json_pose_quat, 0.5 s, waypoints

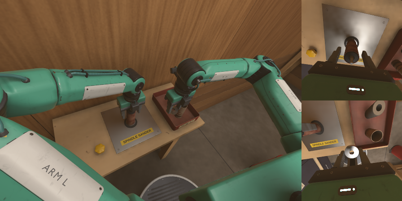R 448 31 157, 1 0 -100, 21 -98 0, 45. L 508 211 89, 0 0 -100, 20 -98 0, 68. Base. Camera 161 296 638, 57 -28 -77, -29 -95 13
{"right": {"position": [0.448, 0.031, 0.157], "rotation": [0.002, 0.995, 0.104, 0.004], "gripper": 0.045}, "left": {"position": [0.508, 0.211, 0.089], "rotation": [0.001, 0.995, 0.099, -0.001], "gripper": 0.068}, "base": [0.000, 0.000, 0.000]}

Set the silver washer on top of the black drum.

{"right": {"gripper": 0.035}, "left": {"position": [0.503, 0.218, 0.142], "rotation": [0.002, 0.999, 0.034, -0.002]}}
